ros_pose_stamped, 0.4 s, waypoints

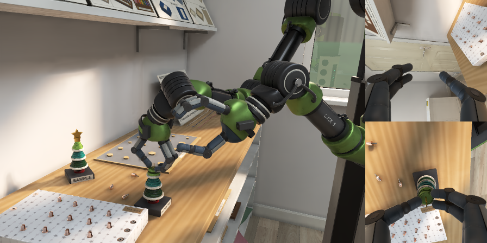R 579 137 917, 0 -1 -100, -90 44 0, 16, tips 0 -16 128, 12 16 131, -12 18 131. L 507 338 1092, 96 26 -13, -13 -3 -99, 53, tips 0 35 145, 12 -35 146, -12 -35 146. Base. Camera 512 907 1265, -1 -96 -26, -100 0 4
right_pose: {position: {x: 0.5791, y: 0.1369, z: 0.9167}, orientation: {x: 0.529, y: -0.849, z: 0.004, w: 0.003}}
right_gripper: {position: 0.0158}
right_thumb: {thumb_x: 0.0000, thumb_y: -0.0160, thumb_z: 0.1281}
right_index: {index_x: 0.0115, index_y: 0.0164, index_z: 0.1308}
right_middle: {middle_x: -0.0115, middle_y: 0.0176, middle_z: 0.1312}
left_pose: {position: {x: 0.5067, y: 0.3379, z: 1.0922}, orientation: {x: -0.597, y: 0.457, z: -0.401, w: 0.523}}
left_gripper: {position: 0.0530}
left_thumb: {thumb_x: 0.0000, thumb_y: 0.0354, thumb_z: 0.1453}
left_index: {index_x: 0.0115, index_y: -0.0347, index_z: 0.1464}
left_middle: {middle_x: -0.0115, middle_y: -0.0347, middle_z: 0.1464}
base: {forward: 0.0000, left: 0.0000, turn_left: 0.000}

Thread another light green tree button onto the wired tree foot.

right_pose: {position: {x: 0.5791, y: 0.1369, z: 0.9147}, orientation: {x: 0.529, y: -0.849, z: 0.000, w: -0.001}}
right_gripper: {position: 0.0152}
right_thumb: {thumb_x: 0.0000, thumb_y: -0.0165, thumb_z: 0.1282}
right_index: {index_x: 0.0115, index_y: 0.0173, index_z: 0.1312}
right_middle: {middle_x: -0.0115, middle_y: 0.0181, middle_z: 0.1312}
left_pose: {position: {x: 0.5067, y: 0.3371, z: 1.0925}, orientation: {x: -0.599, y: 0.460, z: -0.401, w: 0.519}}
left_gripper: {position: 0.0533}
left_thumb: {thumb_x: 0.0000, thumb_y: 0.0358, thumb_z: 0.1453}
left_index: {index_x: 0.0115, index_y: -0.0343, index_z: 0.1462}
left_middle: {middle_x: -0.0115, middle_y: -0.0343, middle_z: 0.1462}
base: {forward: -0.0007, left: 0.0002, turn_left: 0.001}
